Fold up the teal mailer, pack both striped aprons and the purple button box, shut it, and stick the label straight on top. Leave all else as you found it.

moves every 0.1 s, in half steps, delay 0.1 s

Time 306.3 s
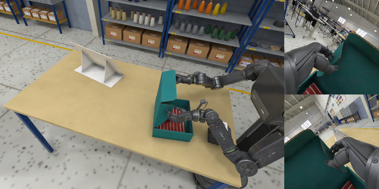C547 R557665433418522447446500584027t512521604i517561605m503559605r489559602l477560592e661695470 L551665378433523571572500569025t512479604i518440606m504444605r490441602l477440591e643695318

hold
Ri500494499
R503498503500498500500t500496500i500498499m500502499r500504500l500504500 L503498497500502500500t500503500i500504499m500496500r500497500l500497500
R514498521503486497500t500491501i500505500m500509500r500509500l500508500 L508498475497514497500t500509500i500497499m500491500r500492500l500492500
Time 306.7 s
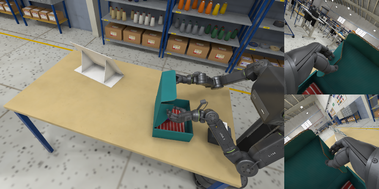C547 R557665433418522447445500584026t512520604i518560605m504557605r489559602l477561592e661695470 L551665378433522571573500569026t512480604i518441606m503442605r490441602l477439591e643695317

R525496546506474493500t500486500i500512500m500515500r500511500l500514500e528462588 L511496449491526494500t500514500i500489499m500486500r500487500l500487500e504464407
R528496568510464490500t500483500i500519500m500517501r500514500l500513499 L508496426489536494500t500517500i499481499m500485500r500485500l500487500e506442372
R521496582511460488500t500482500i500522499m500518501r500517500l500512497 L501496414488540491500t500518500i499479499m500483500r500485500l500488498
R498498600511460488500t500488500m500512500l500509496 L474498404488540491500i499479498r500488500l500492497
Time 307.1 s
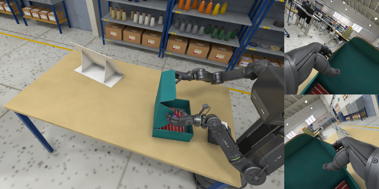C547 R561665442431529434431499572072t512498605i518585605m504580606r489580603l477578590e666688485 L552666368448529580584500554069t512501605i517419605m503421606r490422603l477421590e644689302

R476498616510464490500i500504499l500506497 L450498395487536493500i500492500r500492500l500494497
R459498628510466492500i500497500l500504498 L429498388489534494500i500500501l500496498
R449498630508470493500r500501500 L416498387491532496500i501504501
R435496610508472493500 L409496410491530496500m500499500
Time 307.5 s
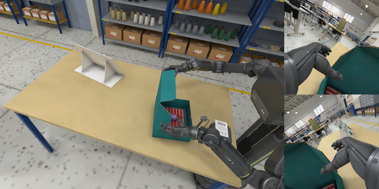C547 R555666459446536424418500558075t512495605i518584605m504583605r489584602l477582589e668673499 L542667353466536587593499536076t512505604i518416605m503417606r490416603l477418589e642674287

R421494579507474495500 L404494444492526498500i500501500
R401494529507472497500l499502499 L399494494492526498500
R394498489507474497500 L400496535492526500500
R416500473506480499500 L426498547494520501500
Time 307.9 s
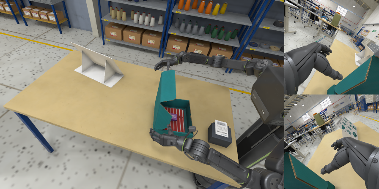C547 R543666465457539418412500547075t512495605i518584605m504583605r489584602l477582589e656665496 L529666350478539589597499525076t512505604i517416605m503416606r490416603l477418589e632665293

R450500475504488499500
R483498486
hold
hold
